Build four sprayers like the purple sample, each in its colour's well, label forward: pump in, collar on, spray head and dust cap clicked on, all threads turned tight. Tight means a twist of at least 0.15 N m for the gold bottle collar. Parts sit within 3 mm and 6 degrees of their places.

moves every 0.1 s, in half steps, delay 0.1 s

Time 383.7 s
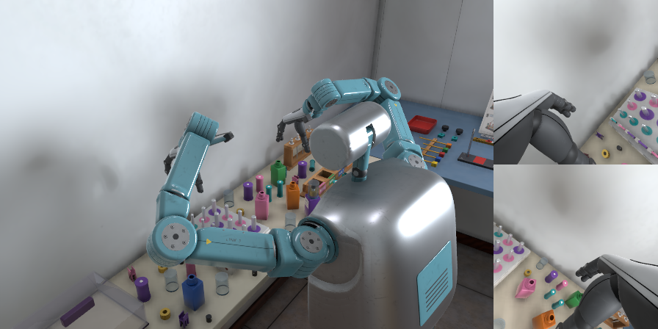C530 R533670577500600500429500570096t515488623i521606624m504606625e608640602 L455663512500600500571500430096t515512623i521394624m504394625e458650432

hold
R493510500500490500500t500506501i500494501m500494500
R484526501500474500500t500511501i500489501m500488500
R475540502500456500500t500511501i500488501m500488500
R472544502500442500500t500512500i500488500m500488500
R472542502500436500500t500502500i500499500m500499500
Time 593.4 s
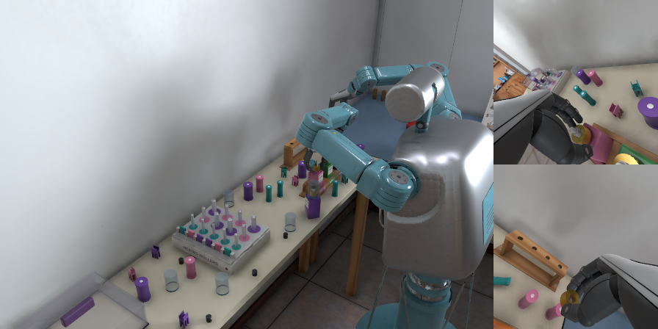C530 R590696684500600500432500573019t515529624i524563625m506563625e679652679 L560715616500600500590500544036t515478624i524428625m506428625e548653566

L500502500500506500500t500495500i500505500m500504500
L500500500500514500500t500496500i500505500m500504500
L499500498500534500500t500496500i500505500m500504500e480506484
L500500500500558500500t500501500i500503500m500504500e468510473
L500500500499584498500t500495499m500501500
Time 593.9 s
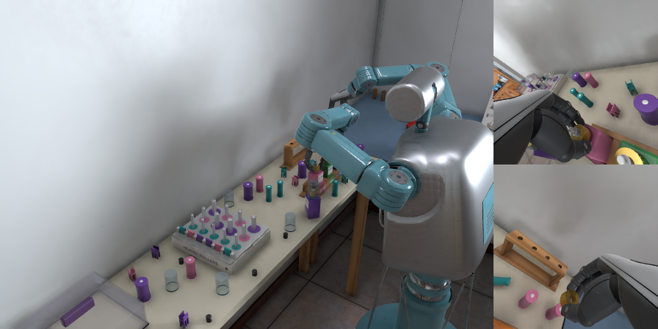C530 R590696684500600500432500573019t515529624i524563625m506563625e679652679 L560715616500600500595500532023t515472625i524435626m506433625e546653565

L500500500499604498500t500485496i499506498m500505498
L499500498500614500500t501477493i498509497m500507497e445486424
L499500498500616500500t501477492i498511496m500509496
L499500498500614500500t502476491i498512496m500510496
L500500500500614500500t502475490i498513495m499511495e452514409
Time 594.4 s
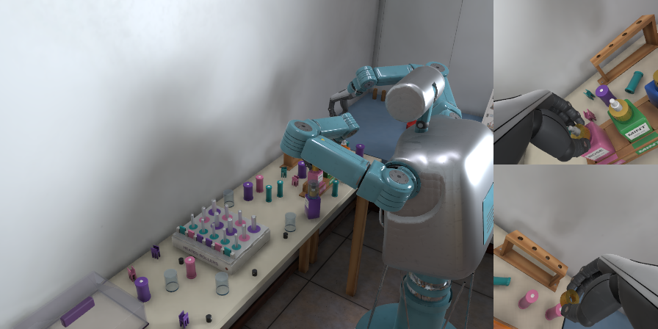C530 R590696684500600500432500573019t515529624i524563625m506563625e679652679 L560715616500600499583500444019t516470624i524436625m506435625e533652548

L500500500500610500500
L500500500499604498500t501476491
L498500501501594497500
L497500502501588497500
L497500502501584497500
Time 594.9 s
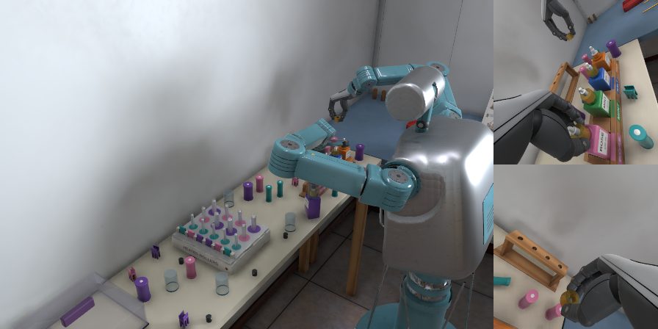C530 R590696684500600500432500573019t515529624i524563625m506563625e679652679 L560715616499600499501499400018t516469624i524436625m505435624e524657529

L498500501500584500500e494554509
L498500501500584500500e498578526
L500502500500582500500
L500500500500572500500
L502500499501560502500
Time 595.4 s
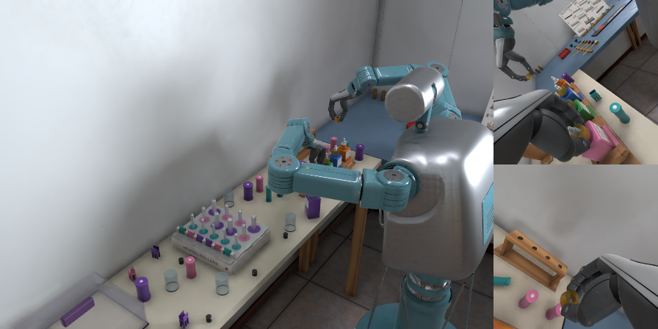C530 R590696684500600500432500573019t515529624i524563625m506563625e679652679 L559715616500600499432500426018t516469624i524436625m505435624e523672532

L500500500500546500500t500481493i498511497m501508497
L500500500500536500500t500484495i498509498m501507498
L501500502500530500500t500482494i498510497m501508497
L501500502501530502500t499479492i498512496m500509496
L500502500500532500500t498476491i498514496m500510496
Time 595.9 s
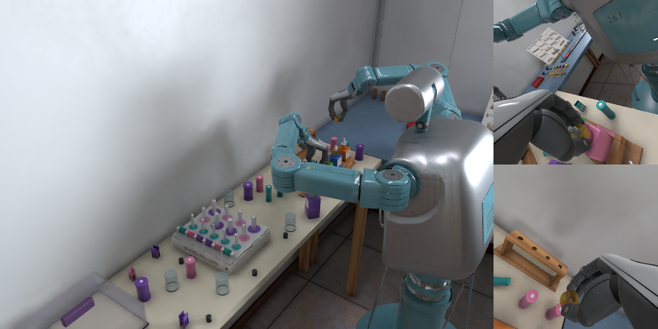C530 R590696684500600500432500573019t515529624i524563625m506563625e679652679 L560715616500600500408500460019t517470624i524435625m506435625e526675540

L500500500500528500500
L500500500500520500500i498514495
L500500500500514500500
L500500500498512501500
L500500500500498500500t495476490
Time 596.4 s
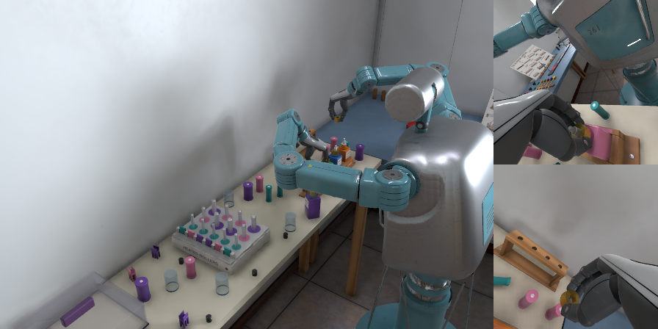C530 R590696684500600500432500573019t515529624i524563625m506563625e679652679 L559715616501600500402501480019t519470624i523435625m506436624e529676546

hold
hold
L500500500500500500500
Lt494476491i499514496
Lt496485496i499508498m500505498
